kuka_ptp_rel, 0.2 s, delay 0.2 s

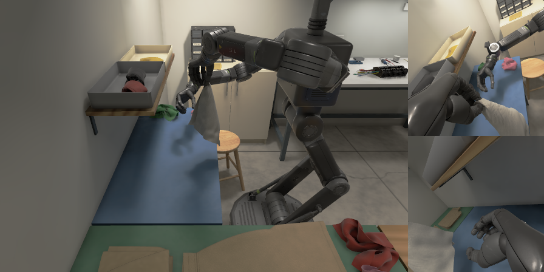R joints 39 34 -46 84 114 -44 11, 494 -34 1002, -34 89 -31, 94 35 -1, 25, tips 15 27 124, 21 67 125, 4 68 125, -13 68 121, -27 71 110. L joints 122 51 -110 112 118 -46 -3, 420 102 1176, -3 -14 -99, -52 85 -10, 0, tips 15 -43 123, 21 -55 126, 4 -54 125, -13 -49 122, -28 -51 109. Torso joints 370. Base. Camera 430 1033 1538, -1 -84 -55, -100 1 0

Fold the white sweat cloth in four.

R: PTP_REL {A1 -0.22, A2 -2.70, A3 0.70, A4 -2.72, A5 1.42, A6 -0.81, A7 -1.68}
R: GRIP(27.1)
R: SET_thumb({thumb_x 0.0, thumb_y 1.2, thumb_z 0.0})
L: PTP_REL {A1 -2.99, A2 -1.11, A3 3.30, A4 -2.90, A5 4.13, A6 -4.10, A7 -8.27}
